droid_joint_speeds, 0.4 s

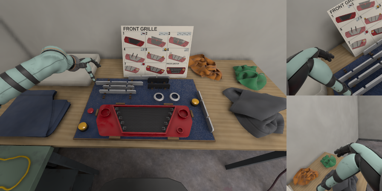R joints -27 87 86 141 -149 118 -89, 357 -415 430, 81 20 -54, 23 -97 -2, 81, tips 13 -10 103, 18 89 104, 3 90 105. L joints 60 65 -44 94 79 -59 64, 628 237 149, 9 -32 -94, -99 2 -11, 81, tips 13 10 103, 18 -89 104, 3 -90 105. Torso joints 205. Base. Head 0 41. Camera 165 -1 540, 62 0 -78, 0 -100 0

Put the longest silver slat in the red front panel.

[0.08, -0.05, -0.10, -0.01, 0.10, -0.10, 0.10, 0.00, 0.000, 0.000, 0.000, 0.000, 0.000, 0.000, 0.000, 0.000, 0.000, 0.00, 0.00, 0.00, 0.00, 0.00, 0.00, 0.00, 0.00, 0.000, 0.000, 0.000, 0.000, 0.000, 0.000, 0.000, 0.000, 0.000, 0.000, 0.000, 0.000, 0.000, 0.00, 0.00]
